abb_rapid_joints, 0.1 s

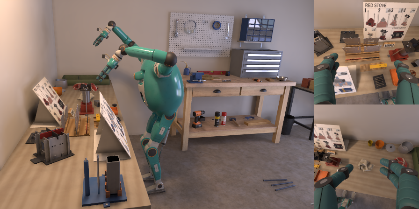R joints 98 97 -42 96 -80 90 -71, 487 -394 1301, 63 11 -77, 17 -99 -1, 62, tips 0 -40 145, 12 39 146, -12 39 147. L joints 6 110 22 112 -80 58 -66, 486 390 1148, 64 -12 -76, -16 -99 2, 126, tips 0 75 145, 12 -74 147, -12 -74 147. Torso joints 469. Base. Camera 555 2041 1463, -26 -92 -29, -97 26 4
T_ROB_R: MoveAbsJ [98.3,97.3,-41.6,95.7,-80.1,90.3,-70.5], vmax, fine, tool0;
T_ROB_R: g_MoveTo 61.9;
T_ROB_R: Set_thumb [0.0,-40.1,145.4];
T_ROB_R: Set_index [11.5,38.9,146.4];
T_ROB_R: Set_middle [-11.5,38.9,146.7];
T_ROB_L: MoveAbsJ [6.4,110.1,21.6,111.7,-80.0,58.4,-65.6], vmax, fine, tool0;
T_ROB_L: g_MoveTo 126.1;
T_ROB_L: Set_thumb [0.0,75.1,145.4];
T_ROB_L: Set_index [11.5,-74.0,146.6];
T_ROB_L: Set_middle [-11.5,-74.0,146.6];
Set_torso [469.4];
Set_base [0.0,0.0,0.0];

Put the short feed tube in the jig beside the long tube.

T_ROB_R: g_MoveTo 62.6;
T_ROB_R: Set_thumb [0.0,-40.3,145.4];
T_ROB_R: Set_index [11.5,39.2,146.4];
T_ROB_R: Set_middle [-11.5,39.2,146.7];
T_ROB_L: MoveAbsJ [6.6,108.4,21.8,111.4,-79.8,59.1,-62.9], vmax, fine, tool0;
Set_base [0.0,0.1,0.0];
